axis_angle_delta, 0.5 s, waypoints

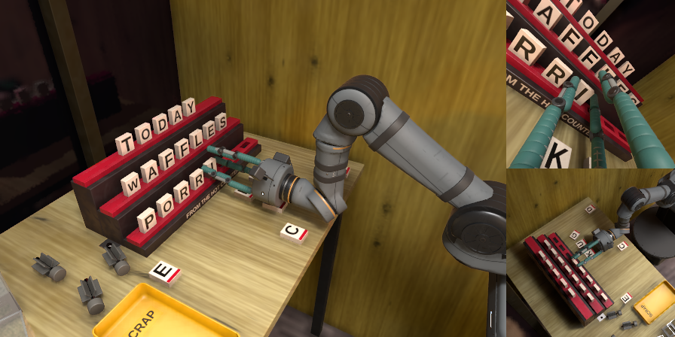R 792 16 82, 100 0 4, -4 -2 100, 43. Base. Camera 323 637 571, 41 -72 -55, -87 -50 0

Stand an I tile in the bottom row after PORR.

position: -0.1 -0.1 -0.2; rotation: 0.48 0.88 0.00 0.5; gripper: 5.0
base: 0.0 0.0 0.0
